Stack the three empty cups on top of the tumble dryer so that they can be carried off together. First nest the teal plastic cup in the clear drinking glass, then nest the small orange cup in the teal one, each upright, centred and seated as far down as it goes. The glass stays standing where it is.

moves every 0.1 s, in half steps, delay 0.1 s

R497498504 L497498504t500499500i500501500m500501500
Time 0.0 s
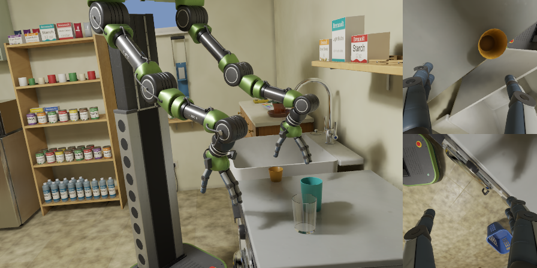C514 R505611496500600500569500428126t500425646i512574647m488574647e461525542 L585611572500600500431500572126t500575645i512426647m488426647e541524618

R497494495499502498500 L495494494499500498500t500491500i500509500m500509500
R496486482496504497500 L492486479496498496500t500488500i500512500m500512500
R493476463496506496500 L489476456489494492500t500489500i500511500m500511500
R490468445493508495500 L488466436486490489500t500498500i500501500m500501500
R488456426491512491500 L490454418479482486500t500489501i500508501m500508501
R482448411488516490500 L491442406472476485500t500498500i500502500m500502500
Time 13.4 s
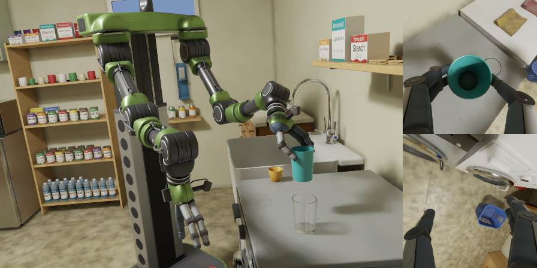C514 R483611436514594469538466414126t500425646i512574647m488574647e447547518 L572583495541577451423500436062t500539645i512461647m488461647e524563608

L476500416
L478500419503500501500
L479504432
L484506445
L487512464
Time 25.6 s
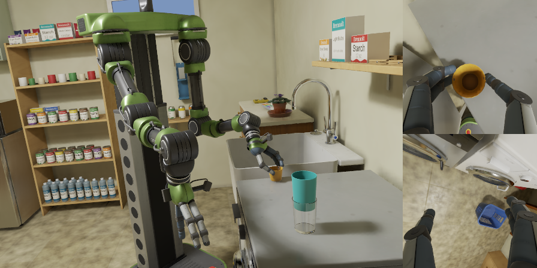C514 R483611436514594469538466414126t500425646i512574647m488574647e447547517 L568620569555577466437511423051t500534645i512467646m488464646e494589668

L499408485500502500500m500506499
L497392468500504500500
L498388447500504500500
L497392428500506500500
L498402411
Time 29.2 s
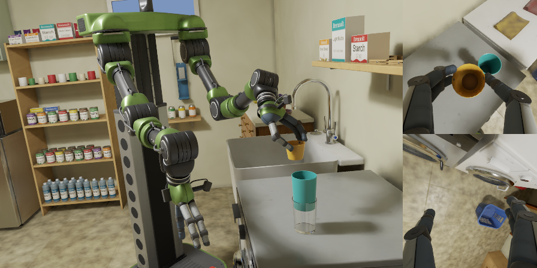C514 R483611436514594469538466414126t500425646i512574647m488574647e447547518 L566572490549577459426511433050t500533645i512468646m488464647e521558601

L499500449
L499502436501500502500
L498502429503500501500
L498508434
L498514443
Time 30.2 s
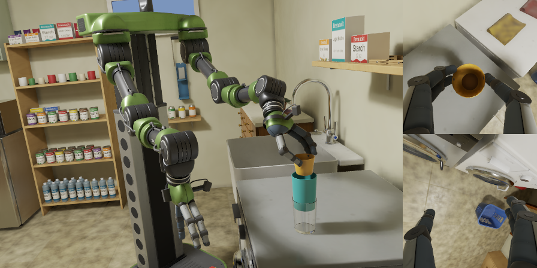C514 R483611436514594469538466414126t500425646i512574647m488574647e447547518 L566577470549577460426512433050t500533645i512468646m488464647e523537587

L497530504
L498528505
L498526505
L500520504
L500510504
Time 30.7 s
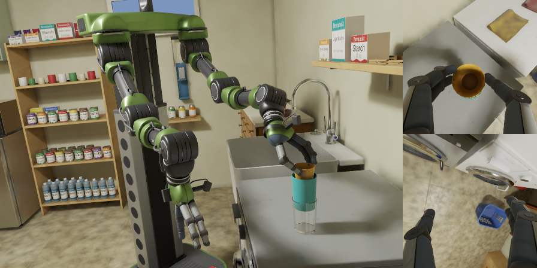C514 R483611436514594469538466414126t500425646i512574647m488574647e447547518 L566584470549577460426512433050t500533645i512468646m488464647e523537586

hold
hold
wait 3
L497496508
hold
hold
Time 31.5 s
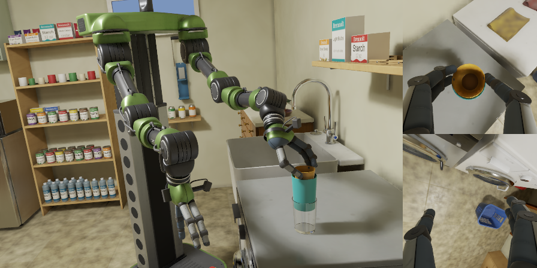C514 R483611436514594469538466414126t500425646i512574647m488574647e447547518 L566585470549577460426512433050t500533645i512468646m488464647e523537586

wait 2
Lt500498500m500503500
Lt500499500m500501500
Lt500502500i500498500m500498500
Lt500503500i500497500m500497500
Lt500504500i500495500m500496500
Lt500509500i500491500m500492500
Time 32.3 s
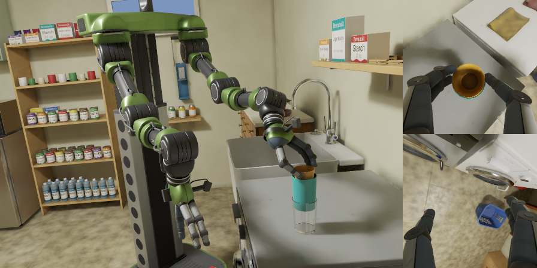C514 R483611436514594469538466414126t500425646i512574647m488574647e447547518 L566585470549577460426512433053t500535645i512467646m488462647e523538587

Lt500510500i500489501m500491500
Lm500495500
Lt500505500
hold
L496490506t500508500i500492500m500493500
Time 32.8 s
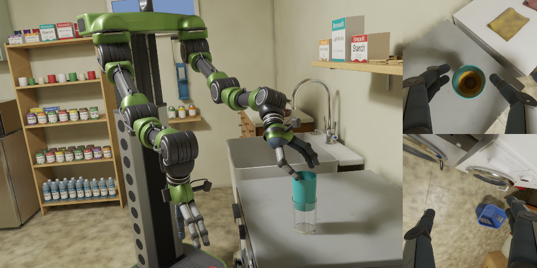C514 R483611436514594469538466414126t500425646i512574647m488574647e447547518 L566585470549577460426512433074t500546646i512456647m488454647e523538587

L492480511t500510500i500489500m500490500
L486464516t500509500
L479446521
L475432535
L472424552501500502500
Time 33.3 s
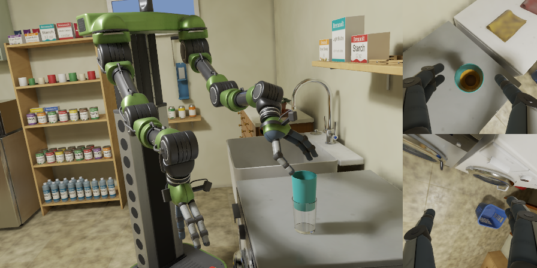C514 R483611436514594469538466414126t500425646i512574647m488574647e447547518 L563579472549577460426512433094t500556646i512445647m488445647e521541588

L473428576
L477438597
L483452609
L487462614
L489470608
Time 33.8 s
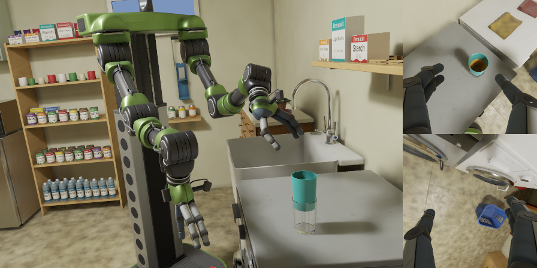C514 R483611436514594469538466414126t500425646i512574647m488574647e447547518 L558566489548578459426511434094t500556646i512445647m488445647e519554597

L492476596
L494482577
L496488555
L498492537
hold
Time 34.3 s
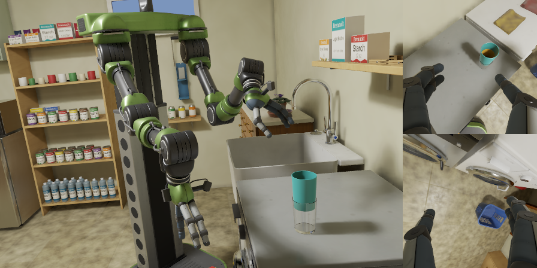C514 R483611436514594469538466414126t500425646i512574647m488574647e447547518 L557562505548578460426512434094t500556646i512445647m488445647e517565607

hold
hold
L500498504
hold
hold
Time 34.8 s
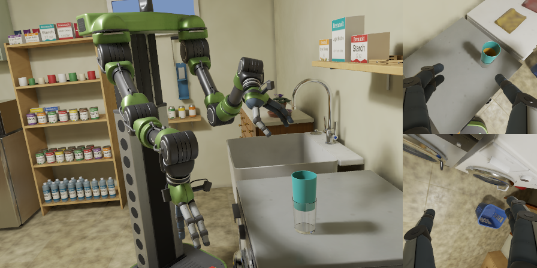C514 R483611436514594469538466414126t500425646i512574647m488574647e447547518 L557562507548578460426512434094t500556646i512445647m488445647e517565607

hold
hold
L501500502
hold
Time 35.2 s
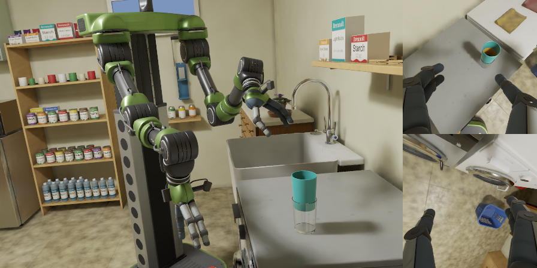C514 R483611436514594469538466414126t500425646i512574647m488574647e447547518 L557562507548578460426512434094t500556646i512445647m488445647e517565607

hold
hold
hold
hold
hold
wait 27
done
